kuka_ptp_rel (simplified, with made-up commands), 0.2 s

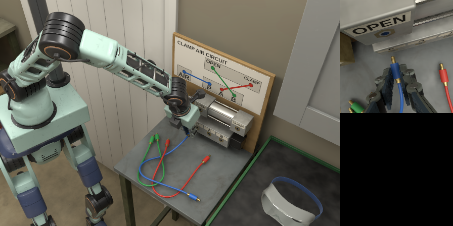R joints -14 39 39 106 -9 32 -57, 346 423 74, -11 33 -94, 95 31 0, 14. Torso joints 420. Base. Camera 1011 -149 1075, -56 41 -72, 58 81 1

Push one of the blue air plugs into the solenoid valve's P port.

PTP_REL {A1 -0.84, A2 0.58, A3 -0.38, A4 -0.93, A5 -0.21, A6 0.18, A7 0.41}
GRIP(0.5)
